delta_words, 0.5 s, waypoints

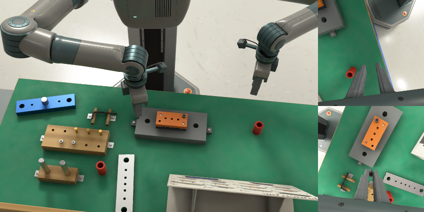R -71 1102 724, -1 100 0, 22 0 -97, 11. L 347 1129 842, 0 100 0, 28 0 96, 28. Base. Camera 2117, 0 83 56, 100 0 0

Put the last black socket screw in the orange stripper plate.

R right 74 down 37 away 22 ccw 20 tipright 1 close 11 L right 0 tipaway 0 B500500500
